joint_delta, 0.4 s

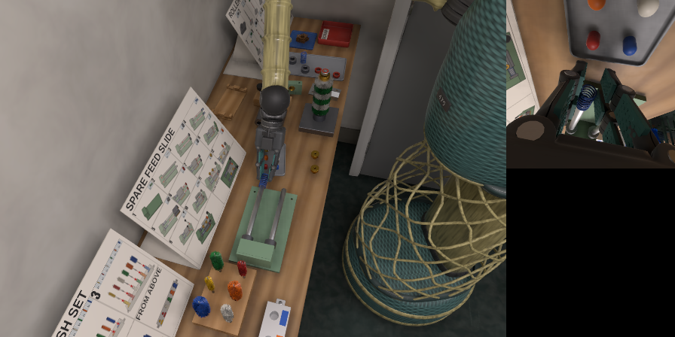R joints 104 40 45 120 -113 -24 21, 629 -57 42, 19 47 -86, -93 36 0, 22. Torso joints 709. Base. Camera 694 617 1021, -2 -58 -82, -99 11 -5

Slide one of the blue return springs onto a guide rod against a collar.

R490478516488495494520480 B500500500
